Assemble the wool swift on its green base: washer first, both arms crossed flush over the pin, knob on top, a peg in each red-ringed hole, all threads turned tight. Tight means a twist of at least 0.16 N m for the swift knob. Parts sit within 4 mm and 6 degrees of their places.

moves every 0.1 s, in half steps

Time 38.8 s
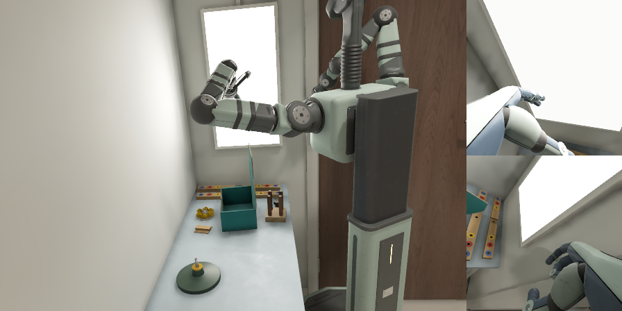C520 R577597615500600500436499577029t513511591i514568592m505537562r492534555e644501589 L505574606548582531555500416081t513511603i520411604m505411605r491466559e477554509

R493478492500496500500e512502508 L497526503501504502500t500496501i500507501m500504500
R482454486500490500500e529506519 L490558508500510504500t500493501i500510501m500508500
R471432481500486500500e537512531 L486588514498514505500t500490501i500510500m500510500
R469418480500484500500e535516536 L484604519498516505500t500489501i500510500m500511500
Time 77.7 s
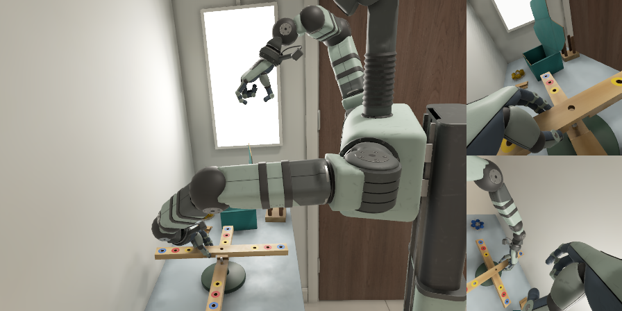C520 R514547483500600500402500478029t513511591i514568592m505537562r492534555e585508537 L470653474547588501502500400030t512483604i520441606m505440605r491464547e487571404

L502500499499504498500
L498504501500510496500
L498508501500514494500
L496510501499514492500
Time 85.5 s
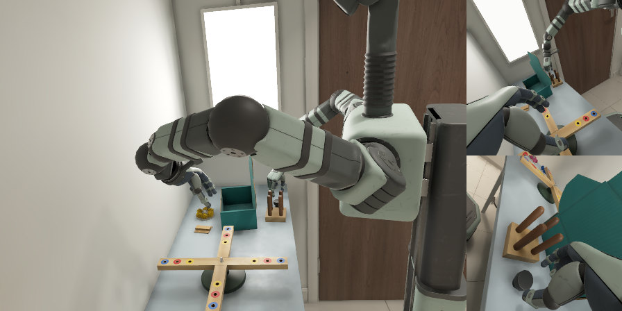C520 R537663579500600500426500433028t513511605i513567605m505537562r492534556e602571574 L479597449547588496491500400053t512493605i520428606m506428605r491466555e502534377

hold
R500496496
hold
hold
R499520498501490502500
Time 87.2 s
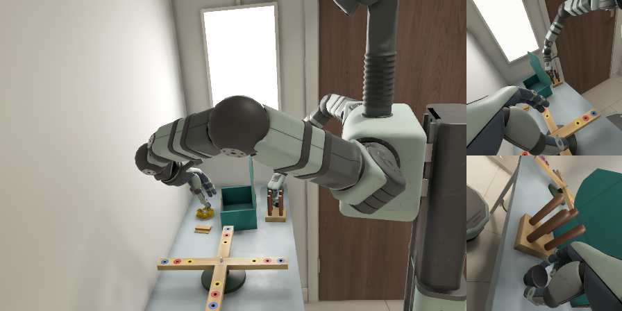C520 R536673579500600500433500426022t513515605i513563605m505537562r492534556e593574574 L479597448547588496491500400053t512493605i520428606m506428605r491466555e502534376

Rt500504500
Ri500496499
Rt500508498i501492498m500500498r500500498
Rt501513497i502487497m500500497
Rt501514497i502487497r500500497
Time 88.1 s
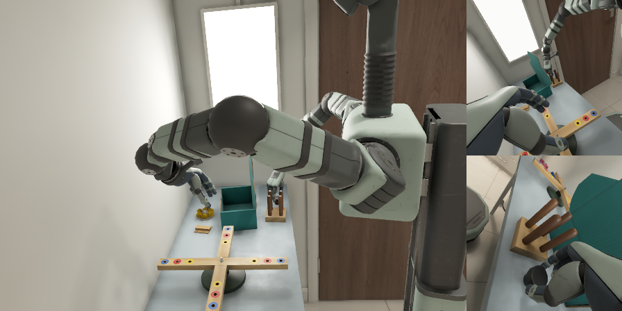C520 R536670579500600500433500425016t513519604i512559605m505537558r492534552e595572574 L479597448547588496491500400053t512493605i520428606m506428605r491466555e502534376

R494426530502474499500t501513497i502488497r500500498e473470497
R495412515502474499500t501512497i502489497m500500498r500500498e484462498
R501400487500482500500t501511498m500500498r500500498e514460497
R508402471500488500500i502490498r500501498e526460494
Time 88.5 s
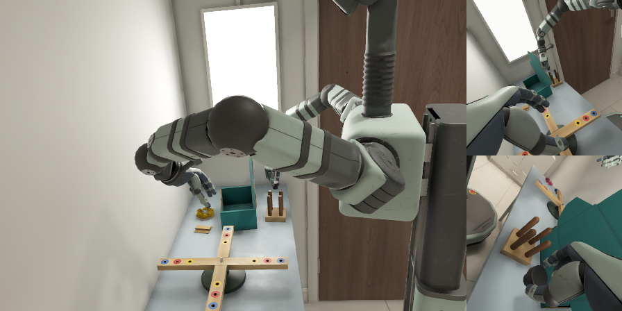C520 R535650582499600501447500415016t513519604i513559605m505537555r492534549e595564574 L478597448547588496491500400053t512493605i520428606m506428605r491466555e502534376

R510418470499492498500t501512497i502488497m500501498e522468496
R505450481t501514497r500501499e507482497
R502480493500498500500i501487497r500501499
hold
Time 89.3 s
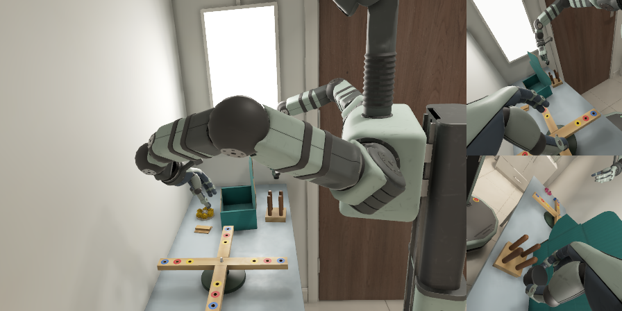C520 R536639579500600501450500413017t513519604i513559605m505538553r492536547e599560573 L479597448547588496491500400053t512493605i520428606m506428605r491466555e502534376

Rt501512497i501488497
hold
hold
R501492497e494494500 L501494497e498496505
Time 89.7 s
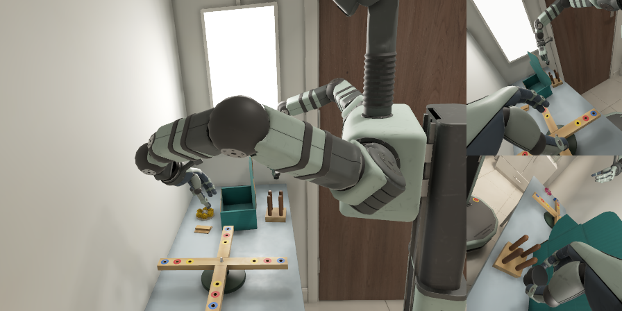C520 R536640579500600501450500413017t513519604i512559605m505538553r492536547e599560574 L479597448547588496491500400053t512493605i520428606m506428605r491466555e502534376

R503480497t501511498i502489498e494482500 L501482497e498482505
R503464497500500500500e494466500 L501464497e498466505
R503450497e496456500 L503452497e499456503
R503444497e496450500 L503444497e499454503
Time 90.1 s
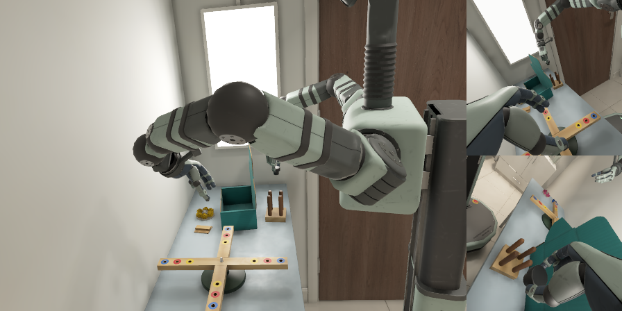C520 R536633578500600500450500413017t513519604i513559605m505538553r492536547e599554574 L479591448547588496491500400053t512493605i520428606m506428605r491466555e502527376

R501446497e496450500 L503446497e499454503
R501452497t501510498i501490498e494454500 L501454497e497456503
R501462497t501509498i501491498e492456501 L501466497e493460505
R502480499 L501482497
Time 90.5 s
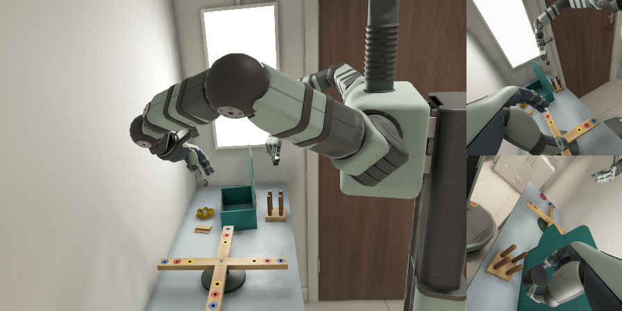C520 R536623578500600500450500413017t513519604i513559605m505538553r492536547e599545574 L479581448547588496491500400053t512493605i520428606m506428605r491466555e502518376

Rt501508498
Rt501509498
Rt501510498i501490498
Rt501512497i501489497
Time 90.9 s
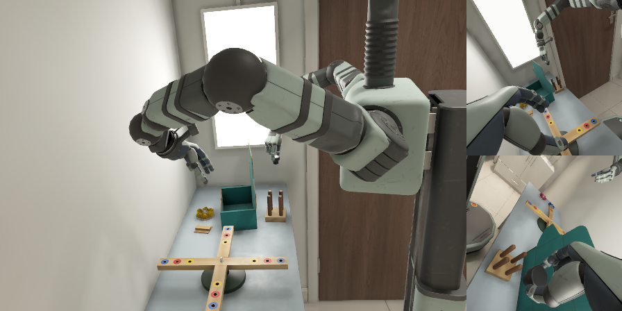C520 R536623579500600500450500413017t513518604i513559605m505538553r492536547e599544574 L479581448547588496491500400053t512493605i520428606m506428605r491466555e502517376

R502496495t501513497i501488497
R499498475500498500500
R495500448i502487497
R491500422500496500500
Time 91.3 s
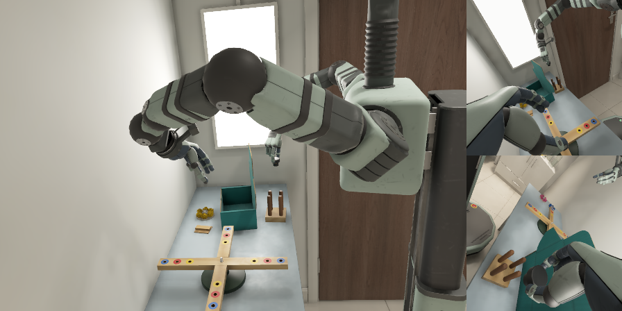C520 R535623572500600500451500413017t513519604i513559605m505538553r492536547e600544574 L479580448547588496491500400053t512493605i520428606m506428605r491466555e502517376

R490500401500494500500
R487502389500492500500
R487502387500492500500
R486504390500492500500
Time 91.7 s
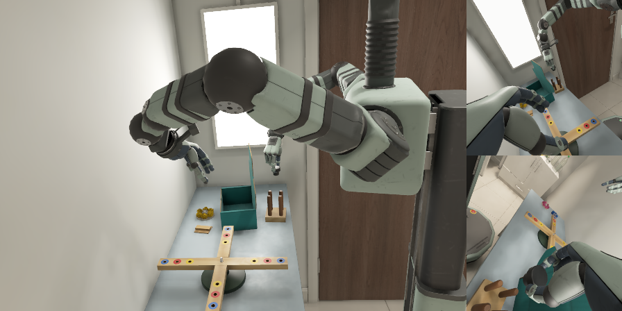C520 R532624550500600501456501410017t513519604i513559605m505538553r492536547e602546574 L479580448547588496491500400053t512493605i520428606m506428605r491466555e502517376

R483504389498494501500
R483504389498494501500
R481506389500494500500
R475508392501492502500e425488495
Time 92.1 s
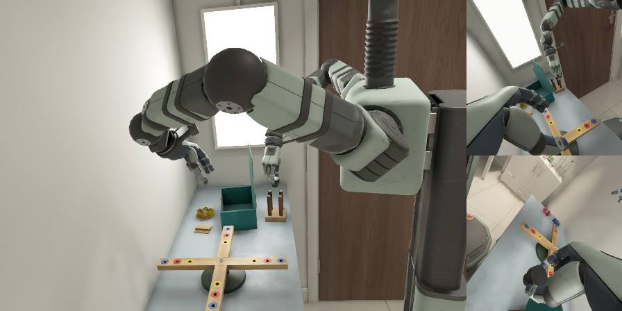C520 R528626528501600501460501408017t513519604i513559605m505538553r492536547e593542573 L479580448547588496491500400053t512493605i520428606m506428605r491466555e502517376

R474508392498492501500
R468510394498494501500
R464512396500494500500
R458516401501494502500
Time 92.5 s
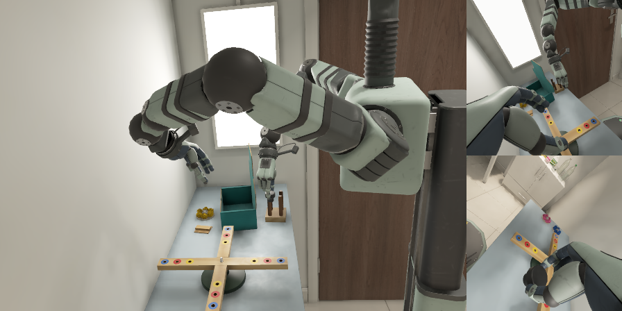C520 R521628506501600500465501406017t513519604i513559605m505538553r492536547e573540569 L479581448547588496491500400053t512493605i520428606m506428605r491466555e502517376

R451518405499494503500
R442520411
R435524416500496500500e405526442
R425528428e411532436
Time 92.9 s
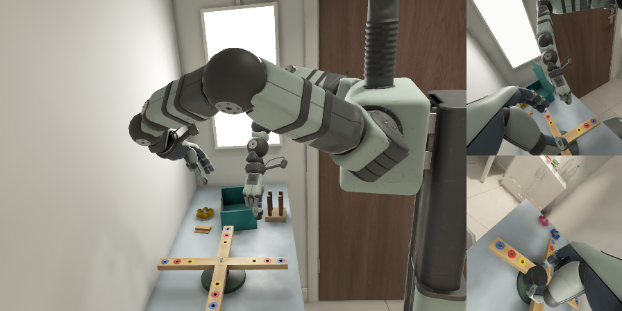C520 R508634487501600500468501405017t513519604i513559605m505538553r492536547e551543558 L479581448547588496491500400053t512493605i520428606m506428605r491466555e502517376

R418532442
R410534451499498503500
R410536455
R414536460
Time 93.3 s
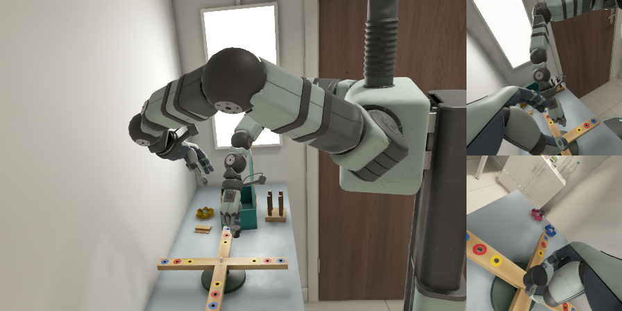C520 R489641477500600500469500405017t513519604i513559605m505538553r492536547e536550543 L478581448547588496491500400053t512493605i520428606m506428605r491466555e502517376

R424540463
R448544475
R472546489500500500500
R491532499
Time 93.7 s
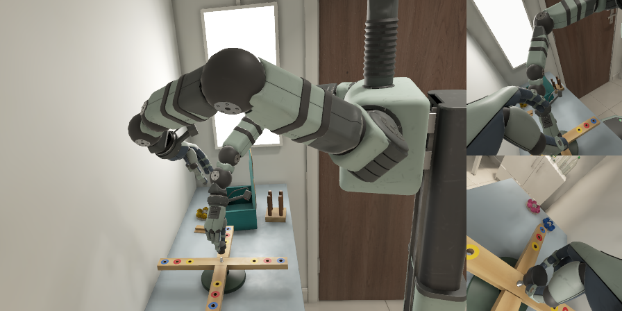C520 R479650472501600500469500405017t513519604i513559605m505538553r492536547e529559532 L478581448547588496491500400053t512493605i520428606m506428605r491466555e502517376

hold
hold
R504498500501500502500
hold
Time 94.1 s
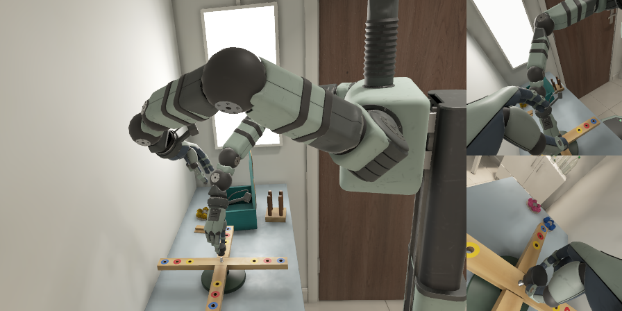C520 R480651472500600500469500405017t513519604i513559605m505538553r492536547e529560531 L479580448547588496491500400053t512493605i520428606m506428605r491466555e502517376

R503498501
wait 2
R503498503
R502500506
hold
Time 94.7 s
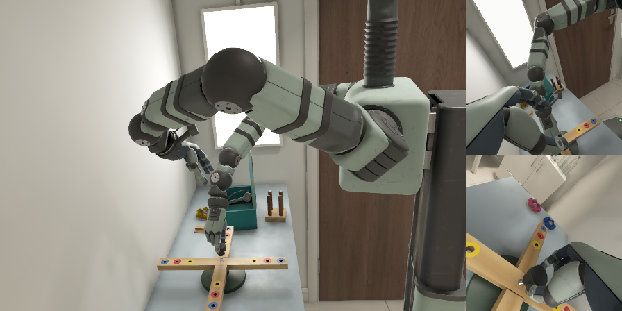C520 R479651472500600500469500405017t513519604i513559605m505538553r492536547e529560531 L479581448547588496491500400053t512493605i520428606m506428605r491466555e502517376

hold
hold
R503500501
R503504501
R502506499
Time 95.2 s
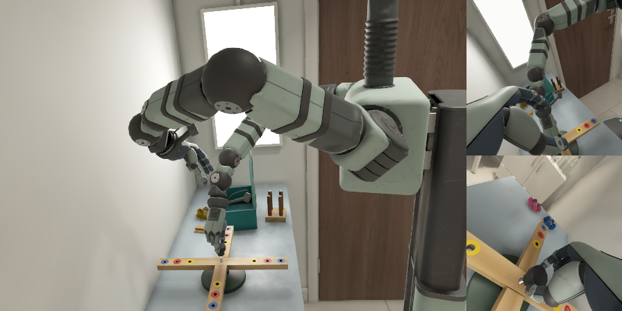C520 R479651473500600500469500405017t513519604i513559605m505538553r492536547e529560531 L479581448547588496491500400053t512493605i520428606m506428605r491466555e502517376

R502508499
R502508499
R502508499
R502508499
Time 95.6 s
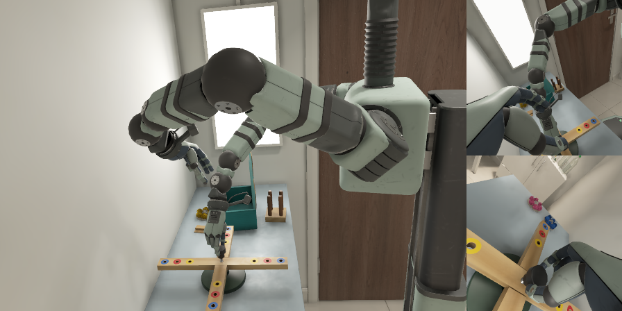C520 R479653473500600500469500405017t513519604i513559605m505538553r492536547e529562530 L478581448547588496491500400053t512493605i520428606m506428605r491466555e502517376

R502508499
R503508501
R503508501
R503506501
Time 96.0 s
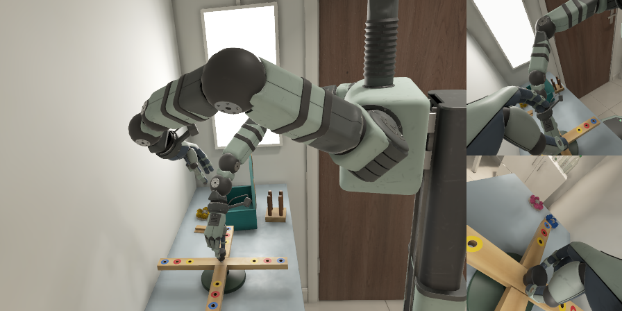C520 R479656472500600500469500405017t513519604i513559605m505538553r492536547e529563530 L479581448547588496491500400053t512493605i520428606m506428605r491466555e502517376

hold
R503498501
hold
hold
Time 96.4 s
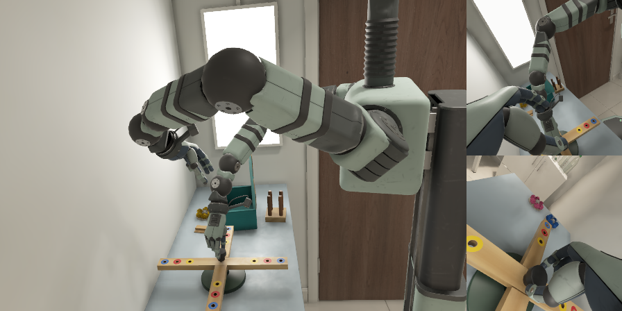C520 R479656472500600500469500405017t513519604i513559605m505538553r492536547e529563530 L478581448547588496491500400053t512493605i520428606m506428605r491466555e502517376

hold
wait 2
R503500501500546500500
R503500501500592500500
R503500501500614500500
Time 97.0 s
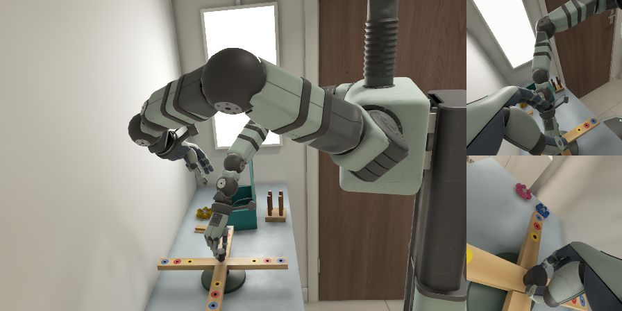C520 R479656472500600500441500419017t513518604i513559605m505538553r492536547e531564534 L478581448547588496491500400053t512493605i520428606m506428605r491466555e502517376

R503500501502614499500t502514497e504526500
R503500501502616499500
R501498502502608499500e490546457
R501498502501570502500
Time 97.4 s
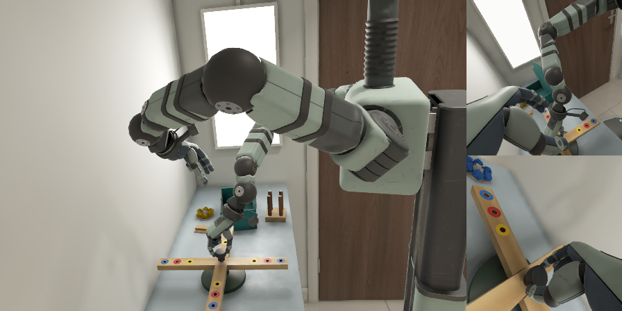C520 R479656472501600500401501486017t513519604i513559605m505538553r492536547e531571530 L479580448547588496491500400053t512493605i520428606m506428605r491466555e502517376

R503498501501528502500
Rt503513498i501488497
hold
R501500502500496500500t502509498i501492498
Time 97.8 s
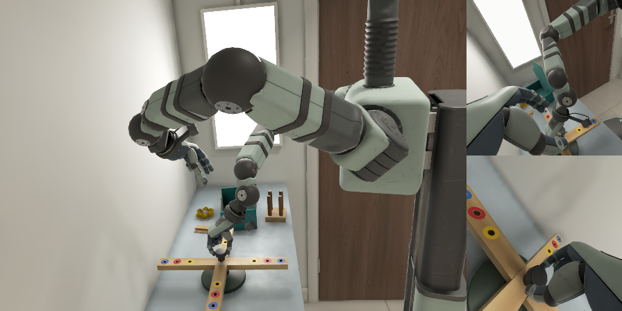C520 R479656472500600500400500498017t513518605i513559605m505538553r492536547e530573528 L479581448547588496491500400053t512493605i520428606m506428605r491466555e502517376

R497500503500484500500t500503499i500497499
R494500500500472500500t499500500i500501500
R493500475500464500500
R498500456500460500500t498501500i500502501
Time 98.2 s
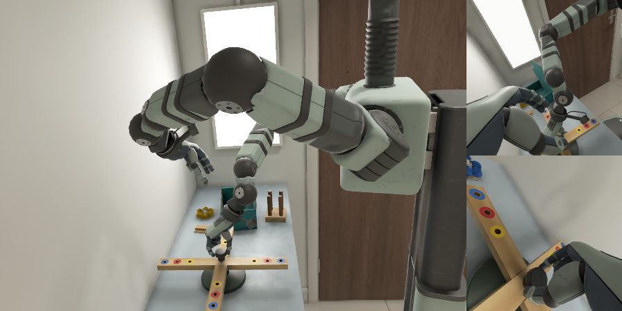C520 R478656471500600500402500482022t512514605i513559605m505538553r492536547e530570529 L479580448547588496491500400053t512493605i520428606m506428605r491466555e502517376

R535500474500460500500t500502499i500502500
R563498512500460500500t501500499i500504500
R537498535498460501500m500499504r500499503e522484552
R488498541498460501500t500498500i500503500m500499506r500498505e514488531
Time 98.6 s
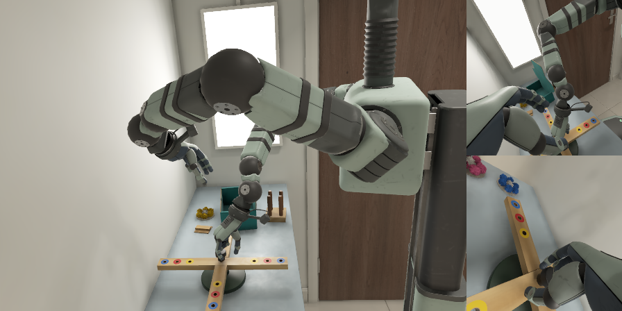C520 R485656470500600500411501454022t513515604i513563605m505537553r492536547e532567535 L478581448547588496491500400053t512493605i520428606m506428605r491466555e502517376

R464500552500462500500m500499506r500498505e510490522
R457500561501464502500i498501500m500500504r500499504
R446502521500464500500i498494500
R443500464499462498500i499494499
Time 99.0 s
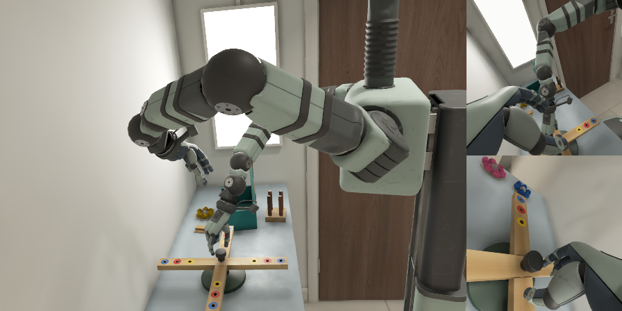C520 R476656478500600500427500432025t512514604i513566606m505536560r492534553e533565536 L478581448547588496491500400053t512493605i520428606m506428605r491466555e502517376

R481498450500460500500i500498500m500500501r500500501
R532498466500462500500m500500502r500500502
R557498470498462501500
R564498467498462501500t505501501
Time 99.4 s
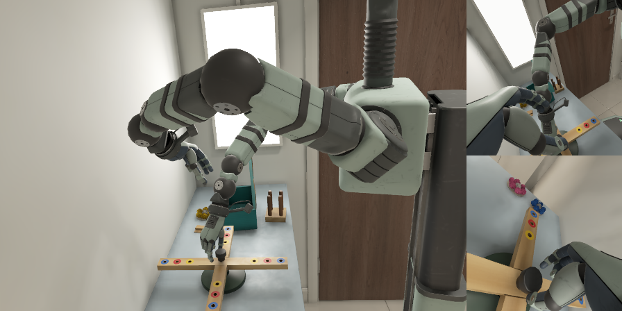C520 R478656470501600501448501414028t506509604i513564605m505536561r492534555e529564530 L478581448547588496491500400053t512493605i520428606m506428605r491466555e502517376

R558496506498462501500t509505501e510492520
R543498556500468500500t507508501
R501500553500480500500t502503500
R466500517t499501500m500500501
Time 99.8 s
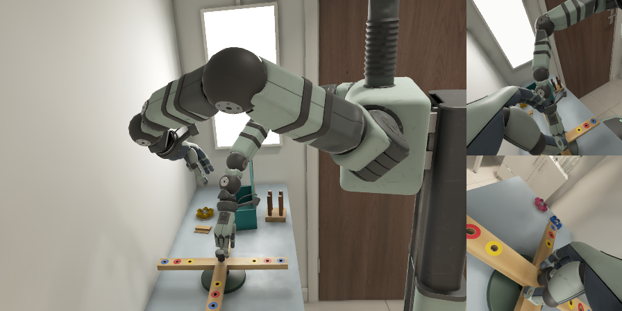C520 R485656475500600500469500405023t514515605i513564606m505536562r492534555e531562534 L479580448547588496491500400053t512493605i520428606m506428605r491466555e502517376

R445500513
R437500524i498500500
R445502491i498494499
R468500444i499494499
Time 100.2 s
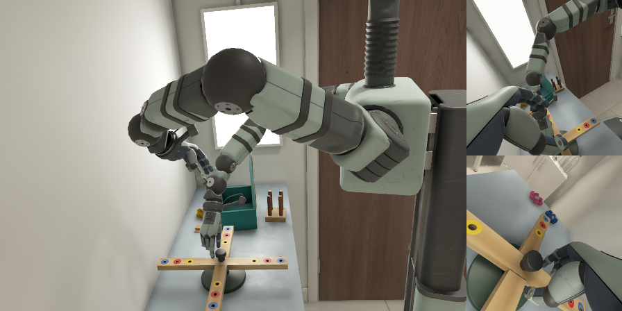C520 R474656476500600500470500405023t513515605i513566606m505536562r492534555e528565527 L478581448547588496491500400053t512493605i520428606m506428605r491466555e502517376

R508496450i500498500
R543496483
R559496492i500501500
R563498480t506500500e509498524
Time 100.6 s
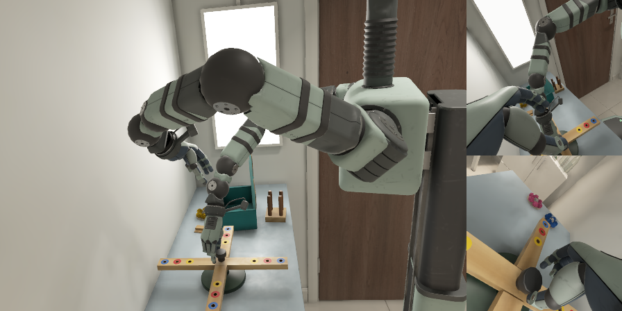C520 R478656470500600501469501405028t505510604i513564605m505536562r492534555e528563527 L478581448547588496491500400053t512493605i520428606m506428605r491466555e502516376

R558498512t509505500
R540498553t508508500
R500498549t502503500
R463500516t499501500
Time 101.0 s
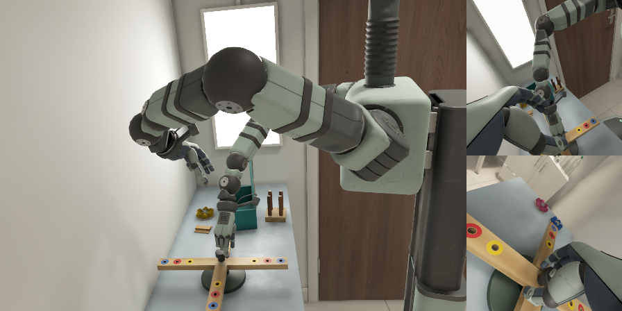C520 R485656475500600500469500405023t515515605i513565605m505536562r492534555e531562534 L479580448547588496491500400053t512493605i520428606m506428605r491466555e502516376

R445500513
R437500524
R447502490i498493500
R470500443
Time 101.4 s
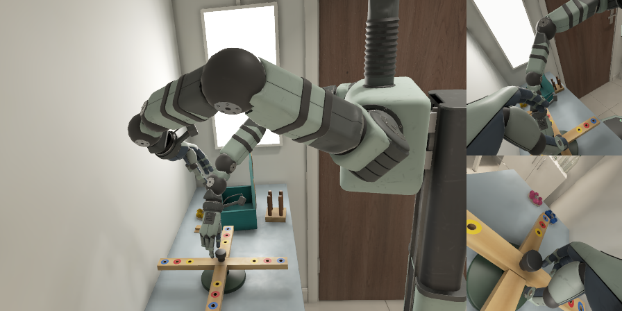C520 R474656476500600500470500405024t513515604i512566605m505536562r492534555e528564527 L478581448547588496491500400053t512493605i520428606m506428605r491466555e502517376

R508496450i500498500
R543496483
R558498490e510494532
R566498481t506500500e511498528
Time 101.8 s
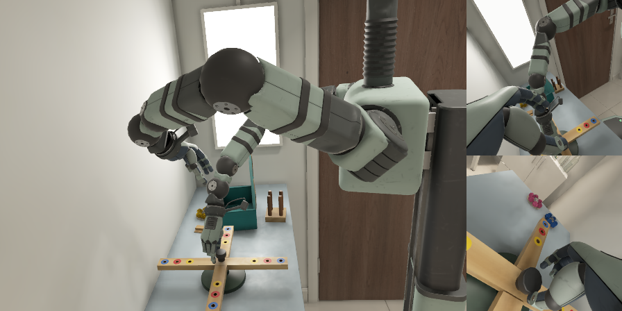C520 R478656470500600501469501405028t504510604i512564605m505536562r492534555e528563527 L478581448547588496491500400053t512493605i520428606m506428605r491466555e502517376

R558498512t510505501i500501500
R540498553t509509500
R500500549t502503500
R464500518
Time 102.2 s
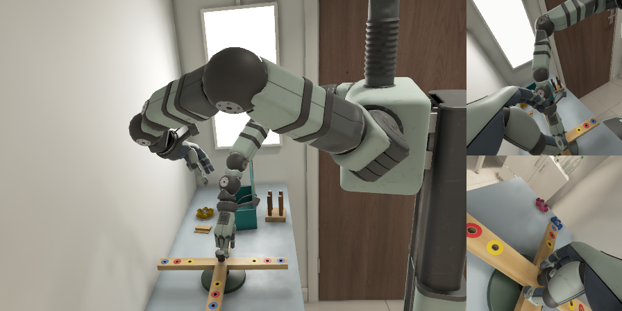C520 R485656475500600500469500405023t515515604i513565605m505536562r492534555e531562534 L479580448547588496491500400053t512493605i520428606m506428605r491466555e502517376

R445500513t498499500
R442500527
R477500507i498493500
R519500471i500493500
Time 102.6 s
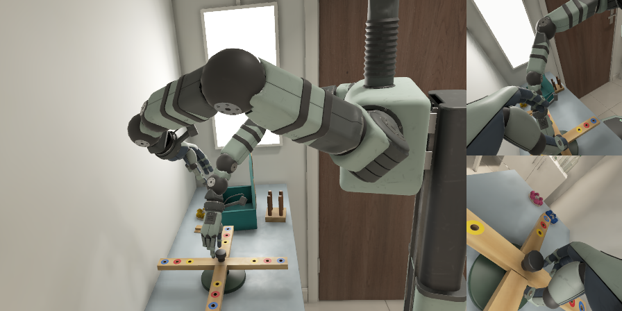C520 R476656477500600500470500405025t513514604i512567605m505536562r492534555e529564529 L478581447547588496491500400053t512493605i520428606m506428605r491466555e502517376

R528496466i500498500
R517496483500500500500
hold
hold
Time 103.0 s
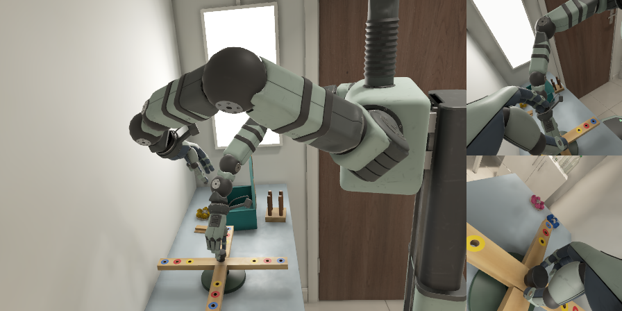C520 R479656472500600500469500405023t513514604i512564605m505536562r492534555e529563529 L479580448547588496491500400053t512493605i520428606m506428605r491466555e502517376

hold
hold
R497500493
R495500482
